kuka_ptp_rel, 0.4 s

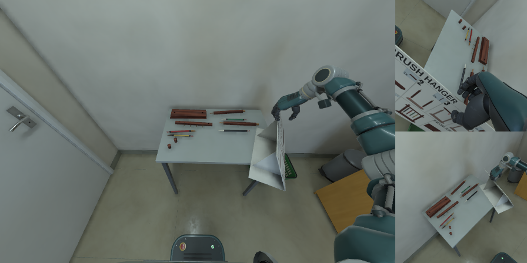R joints 73 58 -61 64 91 -85 -71, 599 -418 306, 4 -32 -95, 33 90 -29, 35, tips 15 22 124, 21 72 125, 4 72 125, -13 72 122, -28 74 110. Torso joints 826. Base. Camera 132 -5 745, 66 1 -76, 1 -100 0

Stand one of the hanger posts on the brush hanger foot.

PTP_REL {A1 0.08, A2 -0.26, A3 -0.07, A4 -0.31, A5 -0.10, A6 -0.02, A7 -0.05}
SET_base({forward 4.1, left 0.8, turn_left 0.37})
